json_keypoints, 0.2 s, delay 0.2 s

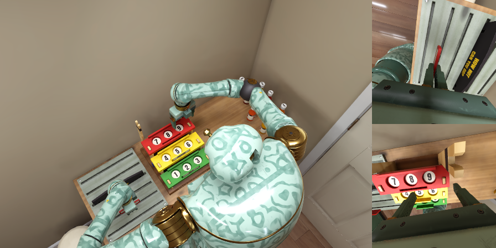R 467 -68 999, -2 1 -100, 9 -100 -1, 93. L 301 329 871, 0 0 -100, 100 0 0, 5. Base. Camera -114 298 2168, 41 -27 -87, -56 -83 -1
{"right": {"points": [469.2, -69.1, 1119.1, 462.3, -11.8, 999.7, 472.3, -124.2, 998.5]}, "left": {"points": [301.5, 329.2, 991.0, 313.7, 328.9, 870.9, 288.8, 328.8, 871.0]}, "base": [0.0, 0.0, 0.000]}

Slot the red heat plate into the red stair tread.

{"right": {"points": [456.5, -165.6, 1103.1, 440.1, -114.4, 983.7, 462.1, -216.9, 982.7]}, "left": {"points": [339.6, 247.8, 1022.1, 349.3, 247.5, 902.1, 329.3, 247.3, 902.2]}, "base": [-0.2, -0.1, 0.000]}
